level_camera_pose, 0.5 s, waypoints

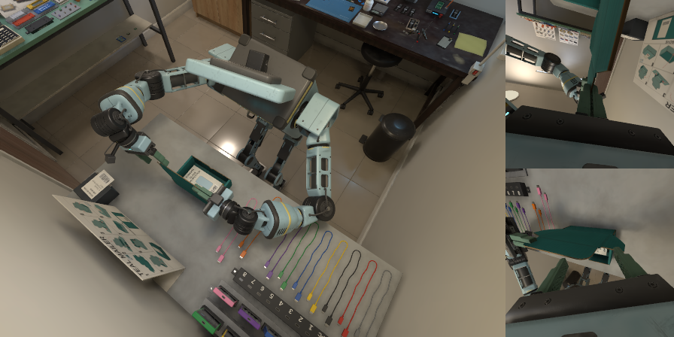R -353 781 412, 37 92 -14, -86 39 32, 85. L -202 806 316, -83 1 55, -55 -1 -83, 2. Base. Camera 1883, -1 90 44, 100 1 0
R412695353537592486414539532085 L450701329417501555445499417002 B500500500

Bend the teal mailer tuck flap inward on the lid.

L452705334416500555463426444000
